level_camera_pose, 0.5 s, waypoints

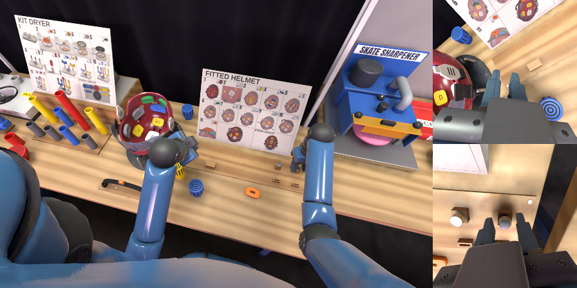R 327 757 396, 0 100 0, 100 0 1, 37. L -84 610 406, 18 77 61, 55 43 -71, 18. Base. Head 14 56. Camera 795, 0 83 56, 100 0 0
R582689349500600500600500501037 L479652351518577561555543429018 B500500500 E500500

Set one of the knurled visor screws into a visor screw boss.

R582689349500600500600500501000 L479652351518577561555543429036
